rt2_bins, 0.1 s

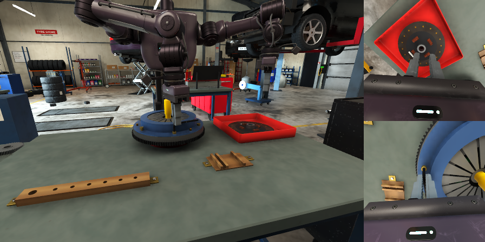R 519 -49 962, 1 4 -100, -98 -19 -1, 5. L 423 350 1046, 0 0 -100, 77 -63 0, 20. Base. Camera 1068 -153 1135, -93 21 -29, 22 98 -1

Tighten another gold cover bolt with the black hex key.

0 128 128 128 128 128 120 254 128 128 128 128 128 128 209 128 128 128
